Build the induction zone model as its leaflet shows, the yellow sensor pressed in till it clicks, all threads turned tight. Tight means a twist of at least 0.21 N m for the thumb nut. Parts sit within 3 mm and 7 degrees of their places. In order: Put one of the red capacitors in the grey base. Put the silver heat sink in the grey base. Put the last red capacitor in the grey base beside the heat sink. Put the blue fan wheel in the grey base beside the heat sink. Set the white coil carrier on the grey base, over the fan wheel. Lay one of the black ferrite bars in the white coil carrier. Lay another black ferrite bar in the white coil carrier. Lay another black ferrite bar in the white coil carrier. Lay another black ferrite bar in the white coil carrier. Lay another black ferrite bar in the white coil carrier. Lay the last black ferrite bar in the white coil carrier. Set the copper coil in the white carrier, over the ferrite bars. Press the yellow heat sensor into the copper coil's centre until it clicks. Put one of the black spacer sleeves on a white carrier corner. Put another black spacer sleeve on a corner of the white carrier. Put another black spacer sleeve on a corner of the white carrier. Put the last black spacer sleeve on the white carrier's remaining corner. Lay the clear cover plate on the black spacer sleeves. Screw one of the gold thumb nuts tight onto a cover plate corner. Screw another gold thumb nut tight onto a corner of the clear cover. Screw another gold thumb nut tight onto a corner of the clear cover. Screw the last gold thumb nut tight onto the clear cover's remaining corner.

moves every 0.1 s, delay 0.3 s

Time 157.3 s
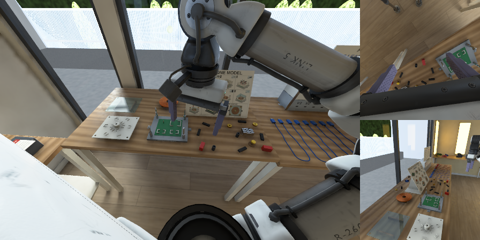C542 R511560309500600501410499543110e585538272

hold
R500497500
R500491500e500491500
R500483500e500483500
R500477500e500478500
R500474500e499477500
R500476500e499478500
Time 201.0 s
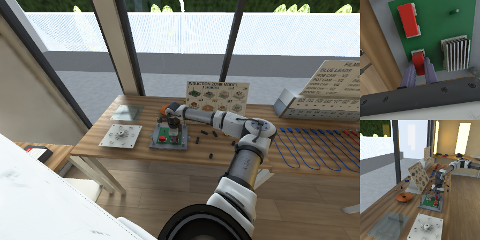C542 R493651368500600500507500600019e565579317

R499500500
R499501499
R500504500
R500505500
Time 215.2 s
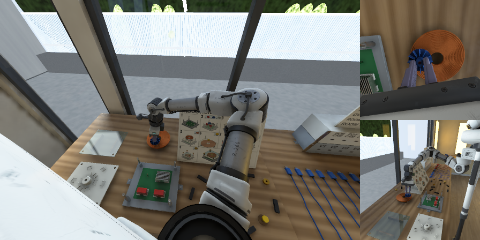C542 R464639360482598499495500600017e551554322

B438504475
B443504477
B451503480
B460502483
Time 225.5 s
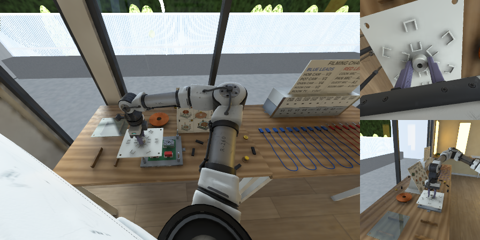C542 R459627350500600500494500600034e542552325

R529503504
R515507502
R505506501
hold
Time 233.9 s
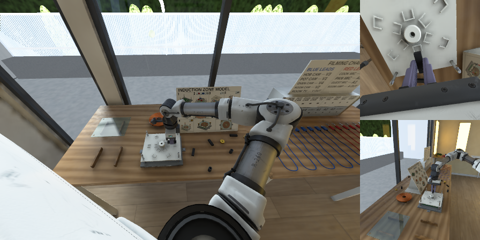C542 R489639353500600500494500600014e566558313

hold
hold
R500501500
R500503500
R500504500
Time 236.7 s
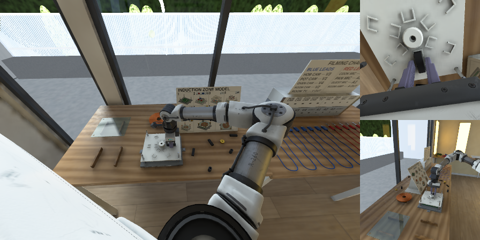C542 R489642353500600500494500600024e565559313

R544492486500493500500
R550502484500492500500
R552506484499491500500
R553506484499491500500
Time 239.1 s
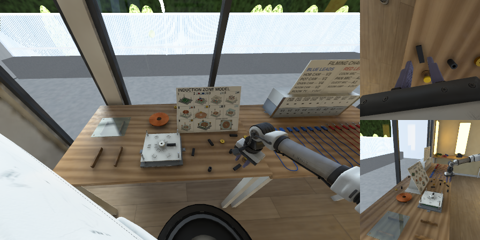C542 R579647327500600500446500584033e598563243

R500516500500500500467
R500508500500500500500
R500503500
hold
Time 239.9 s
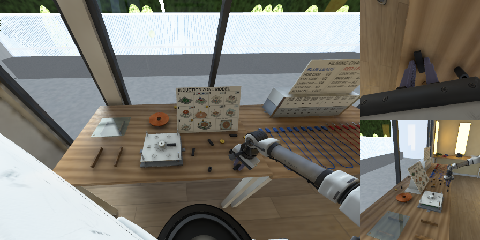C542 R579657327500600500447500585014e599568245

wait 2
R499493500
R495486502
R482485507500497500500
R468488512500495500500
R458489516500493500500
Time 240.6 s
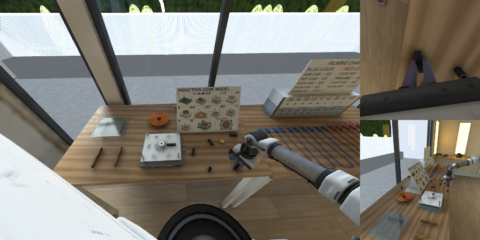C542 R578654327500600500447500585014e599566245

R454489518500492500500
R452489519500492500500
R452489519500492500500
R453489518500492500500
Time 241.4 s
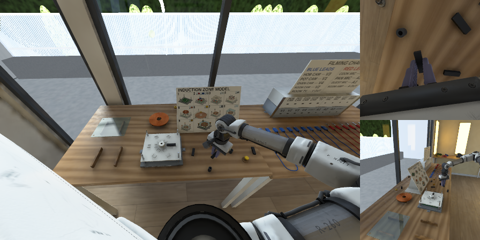C542 R544644340501600500431500573014e594562273

R453489519500492500500
R453488519500492500500
R453488519500492500500
R452489519500492500500
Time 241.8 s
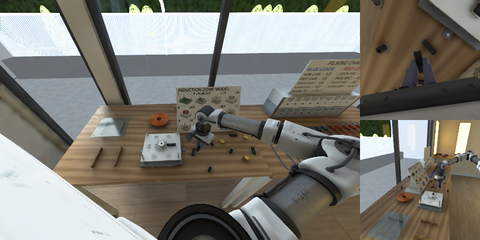C542 R523640349500600500423500564014e585561291

R452489519501492501500
R453489519501492501500
R454492518500493500500
R460505516500494500500
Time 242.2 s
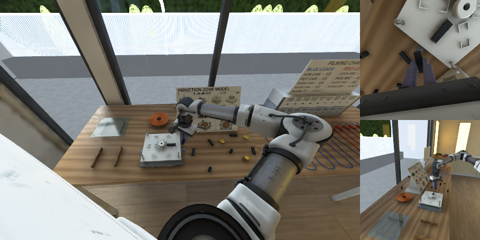C542 R502635357500600499416500555014e572560307

R470518512501495500500
R484522506
R495518502
R500510500
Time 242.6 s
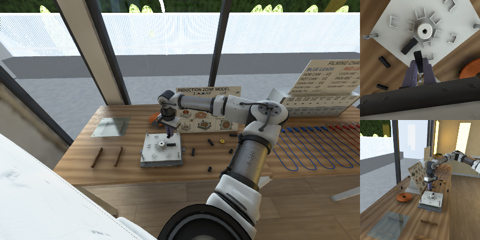C542 R484634364500600500411500546014e559563319

hold
hold
hold
R500501500
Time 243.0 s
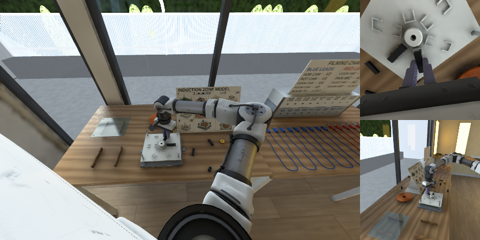C542 R481641365500600500411500545014e558565320

R500503501
R500505501
R500505500
R500504500
R500503500
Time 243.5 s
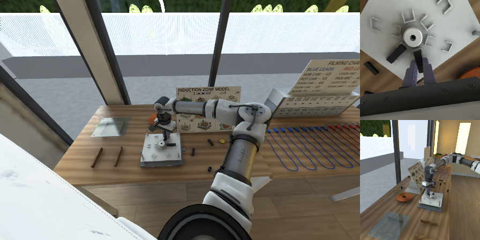C542 R481642365500600500411500545014e558566321

R500503500
R500504500
hold
R500500500
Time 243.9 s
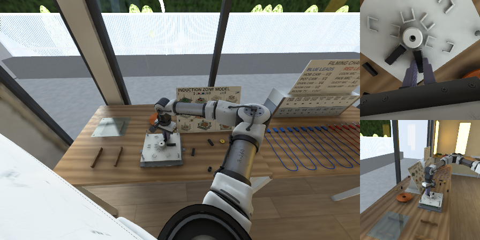C542 R481644365500600500411500545014e558567321

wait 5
R500500500500500500510
hold
hold
hold
R500499500
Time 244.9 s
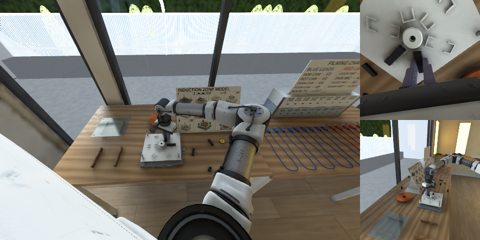C542 R481644365500600500411500545014e558567321

R500492500500499500500
R503484499500499500509
R515479494500497500500
R529480489500495500500
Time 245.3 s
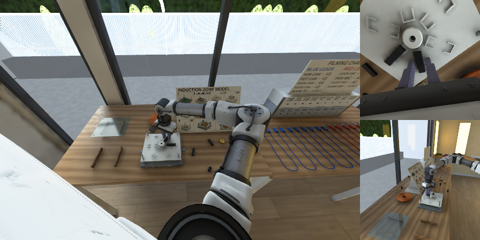C542 R481643365500600500411500545024e558566321

R542487484500493500500
R550495481499491500500
R552499480499491500500
R552501480499491500500
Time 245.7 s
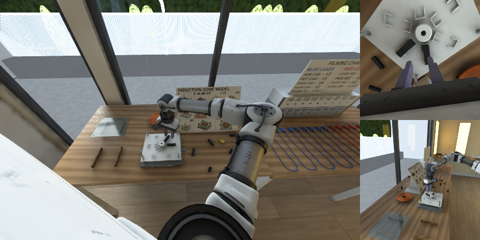C542 R490635362500600501408500540033e567562312

R547509482500490500500
R539518484500490500500
R524522490499492500500
R510520496499495500500
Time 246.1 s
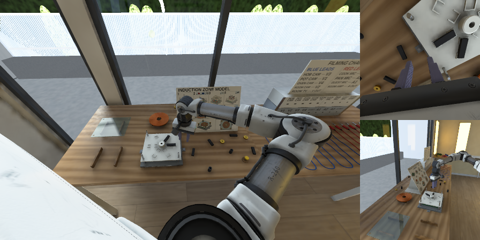C542 R512635353500600500404500527033e583562296

R502513500
hold
R500500500500500499500
hold
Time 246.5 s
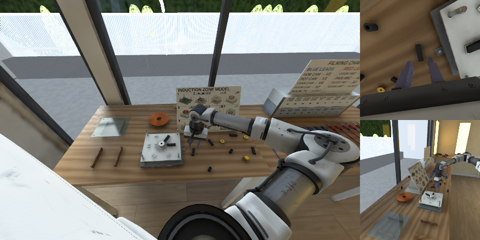C542 R521644350499600500401499517033e586566291

R500501500
R500506500500501500500
R500512500500502500500
R501519500500503500500
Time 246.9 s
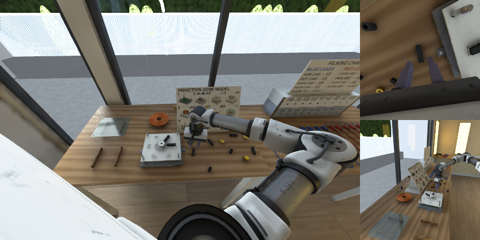C542 R521644350500600500401500516033e586566291

R501524500500503500500
R500523500500502500500
R500517500500502500467
R500509500
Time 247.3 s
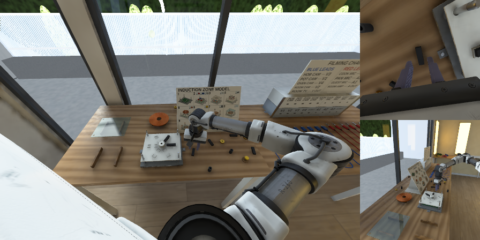C542 R521650350500600500402500520033e586570293

hold
hold
R500500500
hold
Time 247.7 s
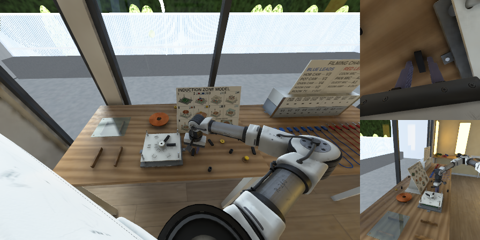C542 R521656350500600499402500522024e586572293

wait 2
R500492500
R499483501501499500500
R496471501500498500500
R490462502500496500500
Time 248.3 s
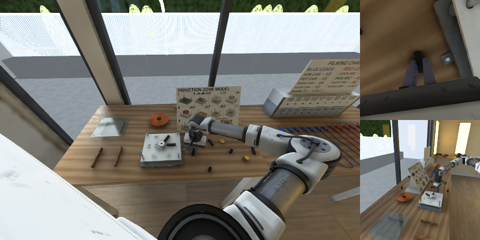C542 R521656350500600499402500522014e586572293

R479461506500491500500
R466466510500485500500
R456478512499481500500
R450490513500479500500
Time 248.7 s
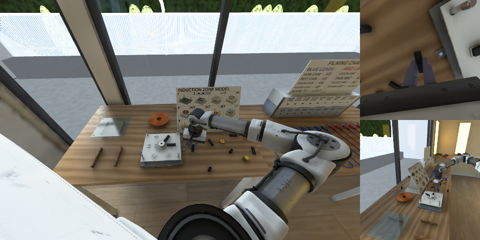C542 R518643351500600500401500517014e584564294

R448497514500478500500
R448499514500477500500
R448500514500477501500
R449501514500478501500
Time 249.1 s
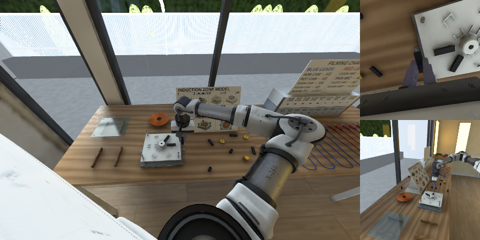C542 R499635356500600500401500488014e571563309

R453504513501480501500
R460508511501483500500
R476513507501489500500
R490516502
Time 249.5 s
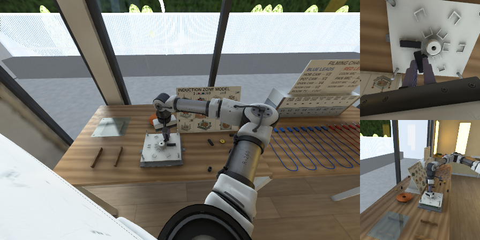C542 R477635362500600499410500456014e554566323

R499511500
hold
hold
R500500500
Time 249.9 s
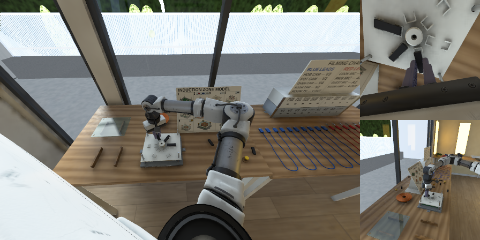C542 R468641364500600500417500445014e548569326

hold
R500502500
R499503500
R499504500
R500504500
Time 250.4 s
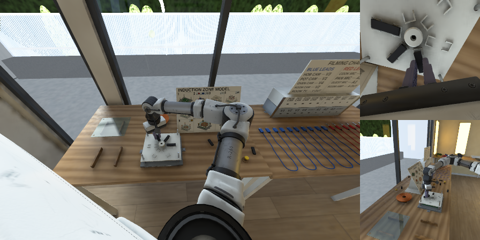C542 R468641364500600500416500445014e548570326

R500504500
R500504500
R500504500
R500503500
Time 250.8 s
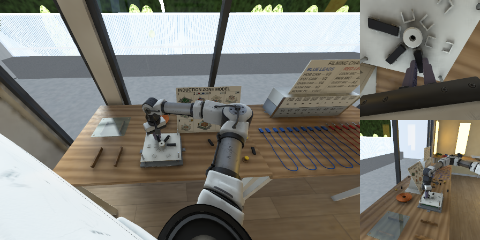C542 R468643364500600500416500445014e548570327

R500500500
hold
hold
hold
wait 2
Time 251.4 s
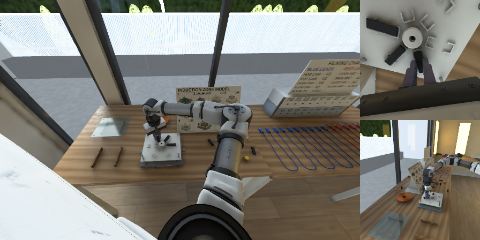C542 R468644364500600500416500445014e548571327

R500500500500500500510
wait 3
R500499500
R501492500
R503484500500502500509
R514481499500511500500
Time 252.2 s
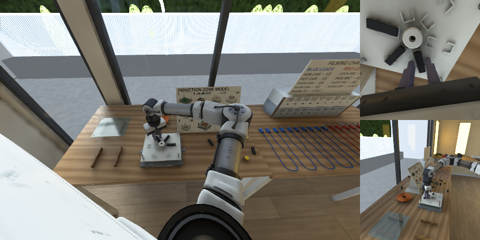C542 R468644364500600500416500445024e548571327

R528482498500522500500
R539489497500530500500
R545498496500535500500
R548503496500538500500
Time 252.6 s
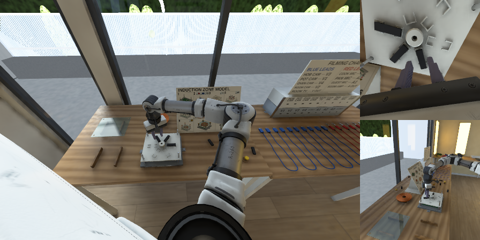C542 R472637364500600501411500455033e554566323

R548504496500538500500
R548504496499538500500
R548503496499538500500
R548503496500538500500
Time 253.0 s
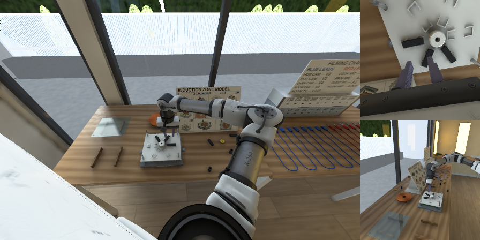C542 R491636362500600501400500506033e568564313

R548503496500537499500
R548503496500537499500
R548503497500538500500
R548503496500538500500
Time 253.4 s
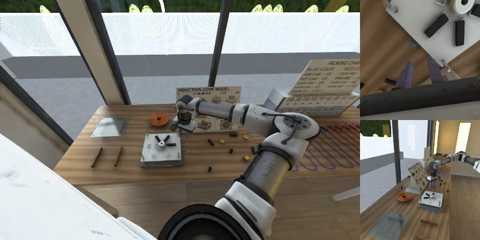C542 R512638361500600500419499558033e579562300

R548503496500537500500
R548503496500537500500
R548503497500538500500
R548503497500538499500
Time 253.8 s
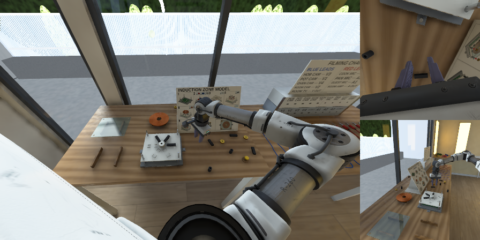C542 R533639359500600500462500593033e587560288

R548503496499537499500
R548503496500537500500
R548503496500538500500
R548503496500538500500
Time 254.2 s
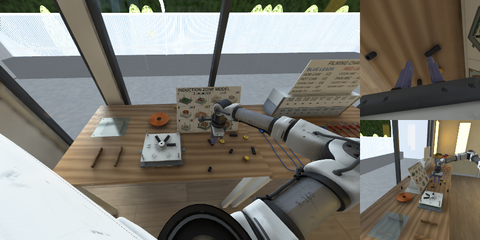C542 R553640358500600500518500598033e591559278

R548503497500537499500
R548503497500537499500
R548503496500538499500
R548503496500538500500
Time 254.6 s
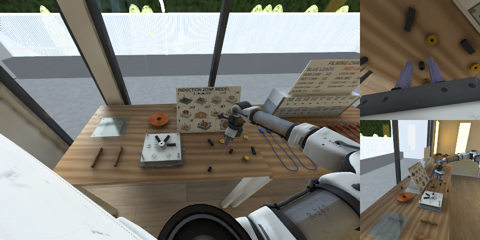C542 R574641356499600500568500574033e594559271

R547503496500537500500
R545503497500535499500
R540503498500531499500
R531502498500524500500
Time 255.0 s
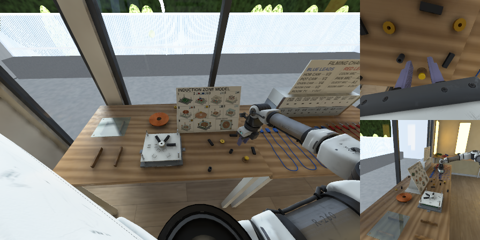C542 R595643355499600500597501526033e595561268

R521501498500516500500
R510500499500508499500
hold
hold
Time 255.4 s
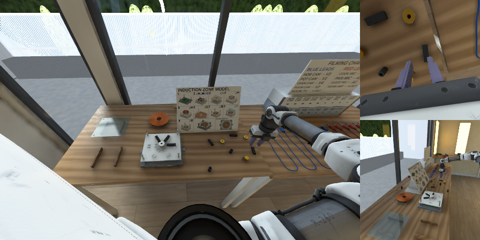C542 R610644353499600500599501484033e595562268

hold
R500506499
R500513499500499500500
R500522498500498500500
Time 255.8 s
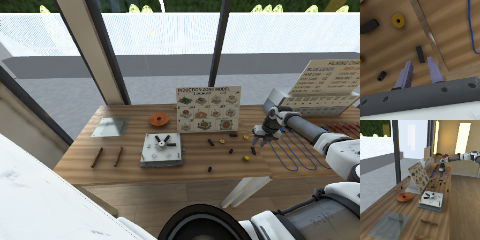C542 R612644353500600500598500480033e595562268

R500526498500498500500
R499523499
R500516500500499500467
R500509500
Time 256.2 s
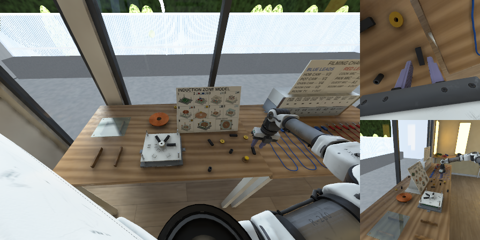C542 R612651353500600500598500482033e596566268

hold
hold
R500500499
hold
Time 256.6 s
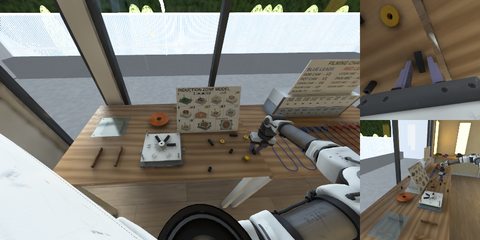C542 R612657353500600500599500483033e596569269

hold
hold
hold
hold
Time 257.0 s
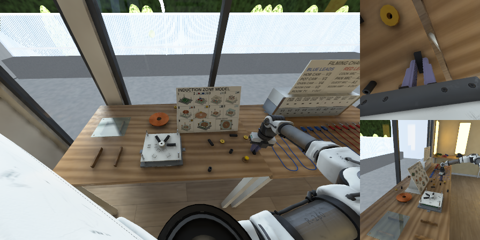C542 R612657352500600500599500483014e596569269

R499493501
R494486501500501500500
R480484503500502500500
R464487505500502500500
R454488508500502500500
R450487509500503500500
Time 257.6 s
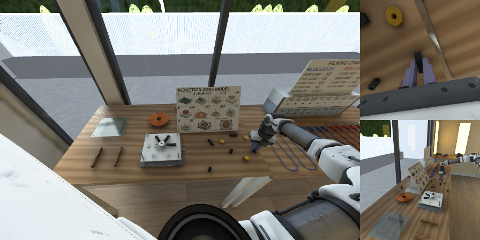C542 R608652353500600500598500481014e596565268

R448487509500503500500
R447487508500503501500
R448487508500503501500
R448488508500503500500
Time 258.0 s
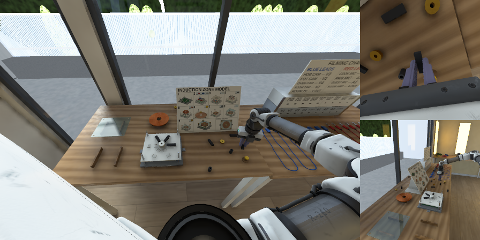C542 R587647356501600500597499478014e593559272

R448488507499503500500
R448489505499503501500
R448490502500503501500e494503516
R447491500500503500500e495506516
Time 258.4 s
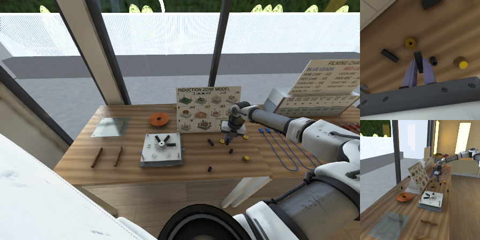C542 R565641360501600500596500473014e589553278

R447492498500503500500
R447492497500503500500
R447494494500503500500e488500521
R447496492500503500500e491510521
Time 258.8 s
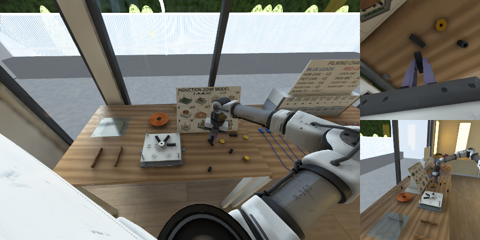C542 R542638360500600500595500469014e586553286

R447497490500503501500e488507522
R448497488500503500500e483499524
R448498486500503500500e480494524
R448499485500503500500e478495525
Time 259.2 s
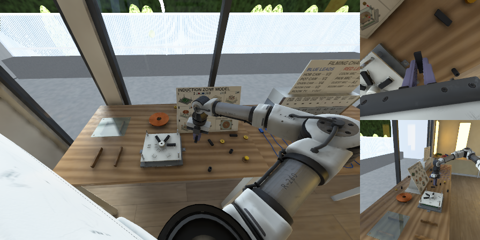C542 R519635356500600500593500464014e580554295

R449500484
R449500483499502500500
R449500483500503501500
R450500484500503501500e473507526
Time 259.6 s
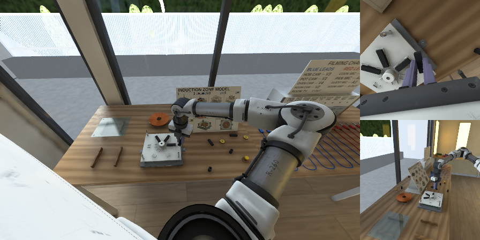C542 R494635349501600500592500460014e571552306

R454504485500503500500e474518527
R461509487e475517524
R476513492500501500500
R491515497
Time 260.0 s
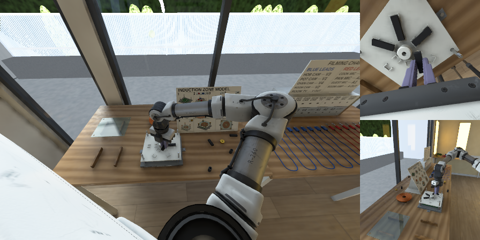C542 R476635343500600500590500456014e559554317

R498510500
R500504500
hold
hold
